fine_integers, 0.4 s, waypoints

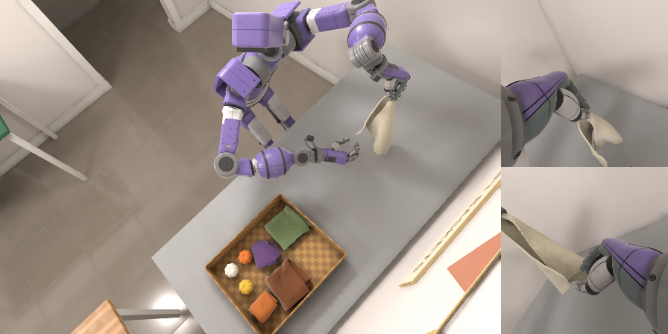R 528 -79 170, 9 95 -31, 100 -10 -1, 25, tips 15 27 125, 21 67 126, 4 67 125, -13 67 122. L 599 32 391, 20 -16 -97, -63 -78 0, 0, tips 10 -37 125, 17 -52 126, 3 -52 126, -13 -47 122. Base. Camera 758 -675 1311, -40 22 -89, 77 61 -19
52810,-7894,17038,-15256,-13765,-10959,2509,1541,2678,12456,2122,6685,12585,447,6687,12510,-1273,6728,12162,59912,3186,39096,28625,-10115,3733,0,1039,-3719,12505,1693,-5206,12570,340,-5199,12627,-1293,-4685,12210,0,0,0

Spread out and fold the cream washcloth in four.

52807,-7891,17036,-15257,-13764,-10959,2514,1536,2666,12457,2186,6674,12593,449,6690,12507,-1240,6753,12138,59889,3205,39118,28625,-10113,3734,0,1712,-6374,11468,1909,-3709,11989,444,-4337,12199,-1287,-4658,12198,-4,4,0
